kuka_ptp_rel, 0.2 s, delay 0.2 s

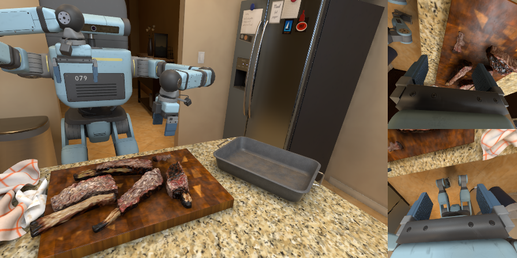R joints 112 24 -91 90 -70 98 -113, 584 -82 1240, 0 0 -100, 0 -100 0, 94. L joints 91 33 -85 83 96 -91 -33, 675 182 1074, -4 -12 -99, 99 10 -5, 94. Torso joints 289. Camera 1390 -77 1386, -81 44 -38, 45 89 7

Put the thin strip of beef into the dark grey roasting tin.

R: PTP_REL {A1 0.01, A2 0.01, A3 0.01, A4 -0.08, A5 0.03, A6 0.04, A7 -0.07}
L: PTP_REL {A1 1.58, A2 -1.27, A3 -2.29, A4 -1.01, A5 -0.01, A6 -0.13, A7 -1.66}
